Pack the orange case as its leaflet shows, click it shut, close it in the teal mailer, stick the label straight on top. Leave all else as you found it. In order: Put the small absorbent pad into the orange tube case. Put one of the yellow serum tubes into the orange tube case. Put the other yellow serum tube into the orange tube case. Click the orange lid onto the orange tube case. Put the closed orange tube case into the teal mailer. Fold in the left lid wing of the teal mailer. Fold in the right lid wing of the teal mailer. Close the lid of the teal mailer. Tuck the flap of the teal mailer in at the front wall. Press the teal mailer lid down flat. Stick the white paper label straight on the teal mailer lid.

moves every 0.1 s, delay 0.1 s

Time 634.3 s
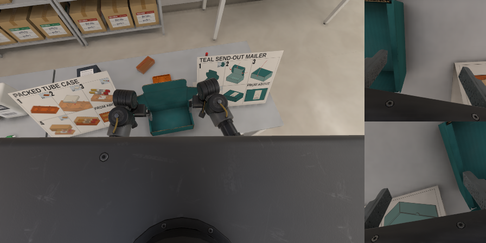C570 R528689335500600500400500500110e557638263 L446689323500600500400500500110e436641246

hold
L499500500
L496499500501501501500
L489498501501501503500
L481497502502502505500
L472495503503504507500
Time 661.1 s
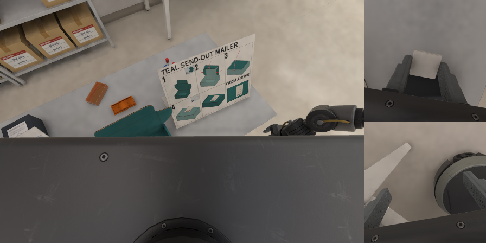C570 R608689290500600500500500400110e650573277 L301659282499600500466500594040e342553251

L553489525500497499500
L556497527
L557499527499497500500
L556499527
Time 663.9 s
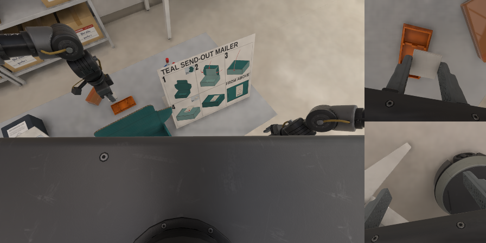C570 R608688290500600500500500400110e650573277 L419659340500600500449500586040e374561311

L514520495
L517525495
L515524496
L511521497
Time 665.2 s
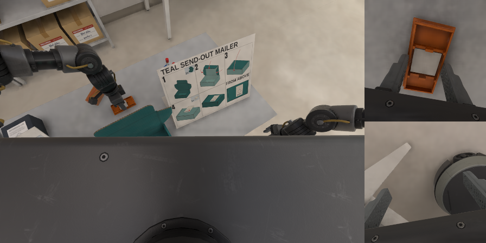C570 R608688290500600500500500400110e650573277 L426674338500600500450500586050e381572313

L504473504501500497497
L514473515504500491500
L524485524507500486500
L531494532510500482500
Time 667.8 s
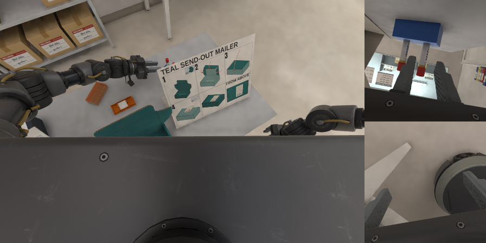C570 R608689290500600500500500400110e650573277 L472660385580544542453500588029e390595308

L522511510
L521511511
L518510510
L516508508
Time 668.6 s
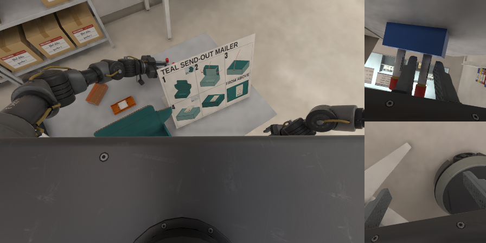C570 R608689290500600500500500400110e650573277 L483666390580543542454500589026e404599313

L499500500
L499500500500500500494
L499500500500500500494
hold
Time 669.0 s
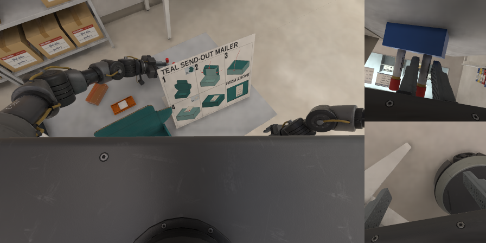C570 R608688290500600500500500400110e650573277 L483666390580543542454500589019e404599313

L500500500500500500495
hold
L500500500500500500496
hold
L500500500500500500496
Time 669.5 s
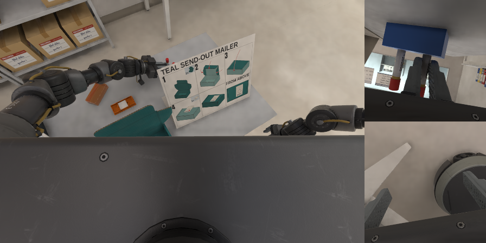C570 R608689290500600500500500400110e650573277 L483666390580543542454500589012e404599313

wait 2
L500488500
L500476500e485484504
L499465500500500501500
L497464497499500502500
L491469492496500507500
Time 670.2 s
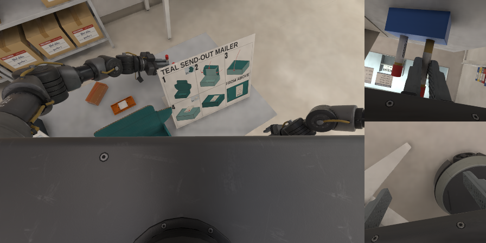C570 R608689290500600500500500400110e650573277 L482658390579544542453500588012e399595314

L483477487493500512500
L477482483491500516500
L475485481490500517500
L475485480489500518500
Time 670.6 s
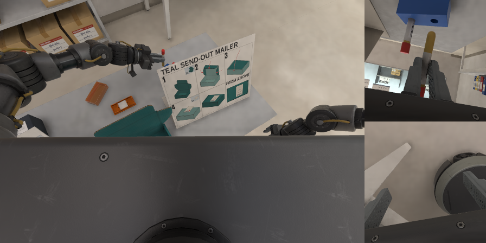C570 R608689290500600500500500400110e650573277 L477648386573557539453500588012e390583315

L475486480489501519500
L474485480489501519500
L474486480489500519500
L474486480489500518500
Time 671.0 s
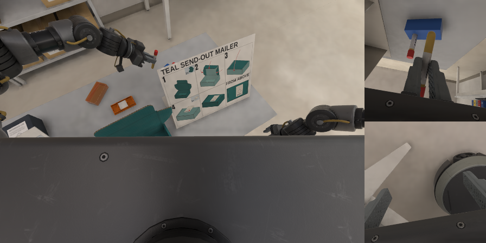C570 R608689290500600500500500400110e650573277 L467643379557577530453501588012e385569317

L474488480489500518500e507467511
L473494480489500519500e511470512
L474500480489499519500e515475513
L474508480489500519500
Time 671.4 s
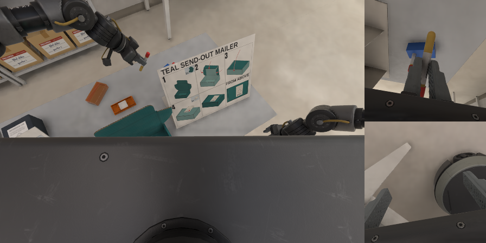C570 R608689290500600500500500400110e650573277 L457638371537591519452501588012e386557321

L474514480489500519500
L474519481489500519500
L474522480489499519500
L475522481490499519500
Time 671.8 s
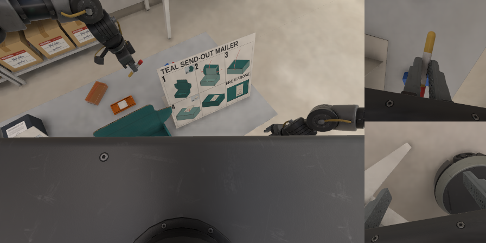C570 R608688290500600500500500400110e650573276 L447641364513599506451501587012e393552325

L476522480490500518500e530496513
L475521480490500518500e534492515
L474520481490500518500e536495514
L475521481490499519500e539503512
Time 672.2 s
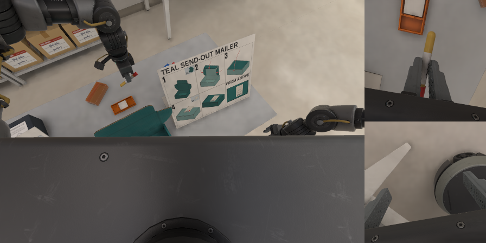C570 R608689290500600500500500400110e650573277 L438651356490599493450501587012e403552330

L476518482490499518500e539508511
L480516484492500515500
L485512488494500511500
L491506493496500506500
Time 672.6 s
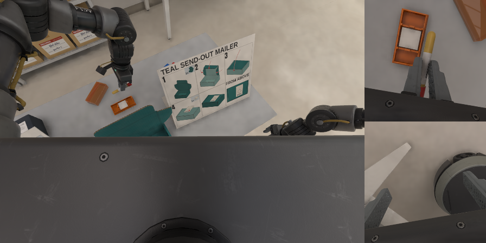C570 R608689290500600500500500400110e650573277 L428658350467592480449501586012e417554333

hold
L499500499500500501500
hold
hold
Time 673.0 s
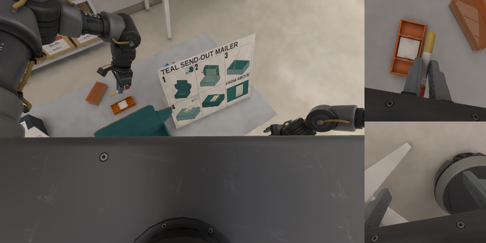C570 R608688290500600500500500400110e650573277 L426659348462590477449501586012e420556334

hold
L498508493
L496516487
L495522482
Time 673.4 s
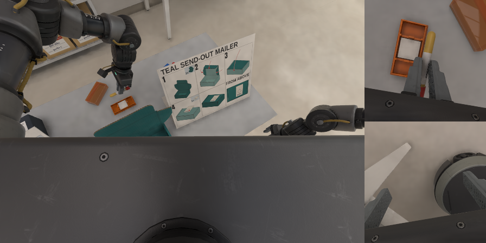C570 R608688290500600500500500400110e650573277 L426661346462590478449500586012e419557334

L495522484
L497520488
L498516493
L500514497
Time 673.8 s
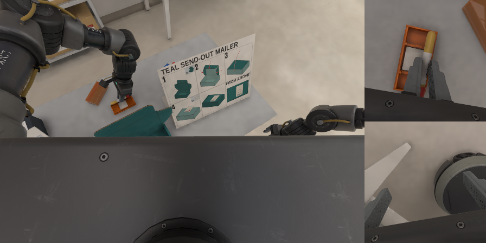C570 R608688290500600500500500400110e650573277 L425669341462590477449500586012e417563332

L500512499500500500510
L500509500500500500505
hold
hold
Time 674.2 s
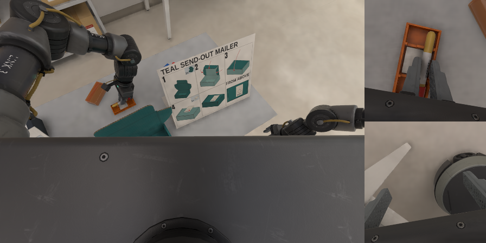C570 R608688290500600500500500400110e650573277 L424673341462590477449500586021e418567332

hold
hold
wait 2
L500489500
L501479501500501498503
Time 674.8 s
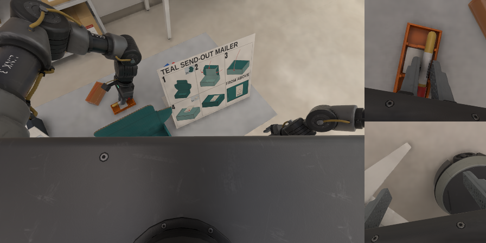C570 R608688290500600500500500400110e650573277 L424673341462590477449500586017e418567332

L507477506501502493500
L513486509500504488505
L518494513500505484500e485487498
L520498515500506483504
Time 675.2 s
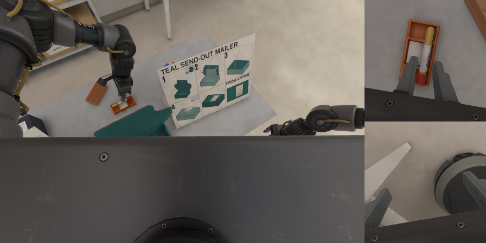C570 R608688290500600500500500400110e650573277 L428666343471593479453505588024e413561332

L522499516501506482500
L522500515501506482500
L517499513501505484500
L513499510501506487500
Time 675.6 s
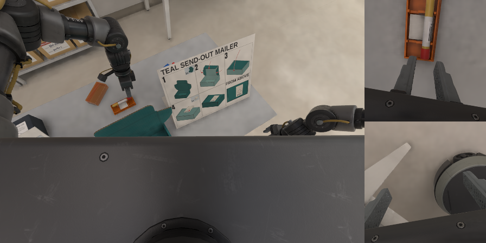C570 R608689290500600500500500400110e650573277 L436666349491598481462514592028e408558330

L507500506500516490500
L503500502500529492503
L500500500500543492500
L500499499500552491500e502496502
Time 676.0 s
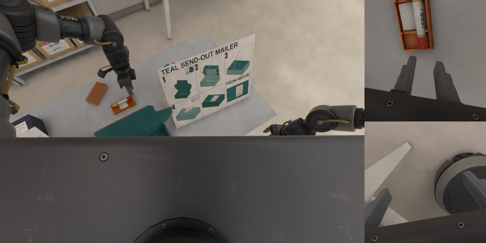C570 R608689290500600500500500400110e650573277 L438666351499598482490518598031e406558330

L500500500500557490500e500499500
L500500500500558489500
L500500500500558489500e499500500
L500500500500558490500e499501499
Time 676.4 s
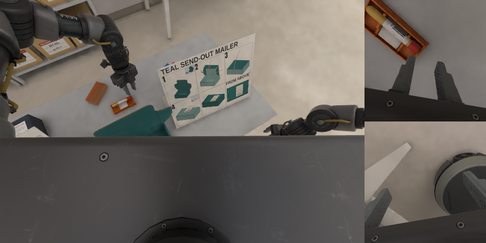C570 R608688290500600500500500400110e650573277 L438665351500598482561514578031e406556330

L500500500500558490500e500502500
L500500500499558490500e501502500
L500500500499558490500
L500500500500557490500e499502500
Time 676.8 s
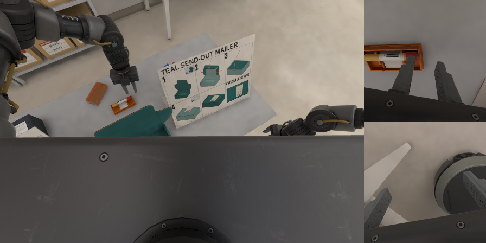C570 R608689290500600500500500400110e650573277 L438666351499598482599503513031e406557330

L500499500500558489500
L499500499499557490500e499501499
L500500500500550491500
L501500500500542492500e498503499
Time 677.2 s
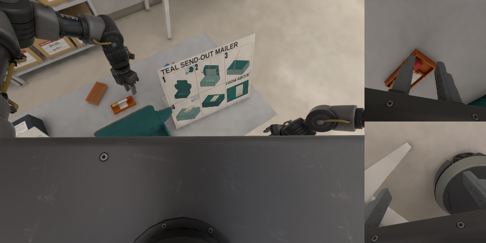C570 R608689290500600500500500400110e650573277 L438666351499598482581490442031e406556330

L505499504502526491500
L510499509504514490500
L516499514507507486500
L521499517508506484500
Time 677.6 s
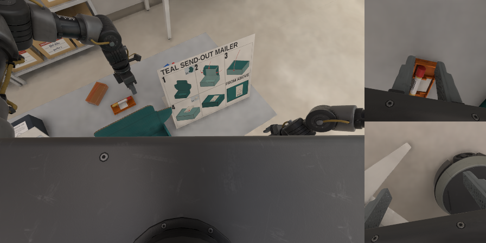C570 R608689290500600500500500400110e650573277 L441666353505599485556485419031e404557329

L523498519509506482500
L524498519509506481500
L524498519510506481500
L524497518510506481500
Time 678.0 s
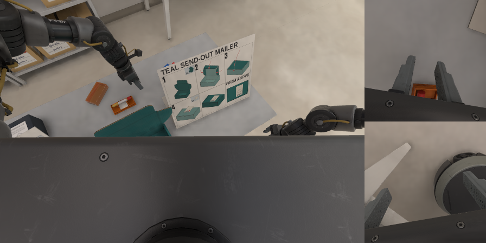C570 R608689290500600500500500400110e650573277 L450665360528596495545482412031e398559327

L523496519510506481500
L523496518509506481500
L523496518509506481500
L523496518509506481500
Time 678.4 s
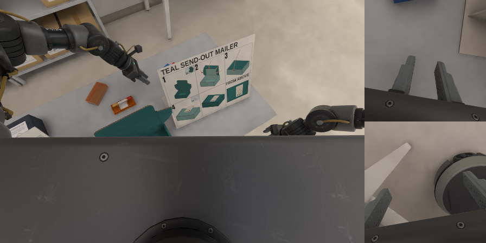C570 R608689290500600500500500400110e650573277 L459664367550586503533484407031e394565324

L523496518509506481500
L523496517509506481500
L523495517510506481500
L522495517510506481500
